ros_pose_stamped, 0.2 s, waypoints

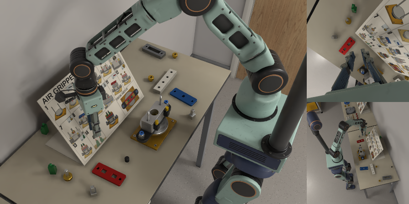R 463 317 186, -1 -1 -100, 85 -53 0, 26. Base. Camera -53 844 1054, 34 -61 -72, -87 -50 1
pose: {position: {x: 0.4634, y: 0.3168, z: 0.1858}, orientation: {x: 0.875, y: 0.485, z: -0.006, w: 0.001}}
gripper: {position: 0.0257}
base: {forward: 0.0000, left: 0.0000, turn_left: 0.000}

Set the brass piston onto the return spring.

pose: {position: {x: 0.4852, y: 0.3654, z: 0.1532}, orientation: {x: 0.877, y: 0.481, z: -0.001, w: 0.001}}
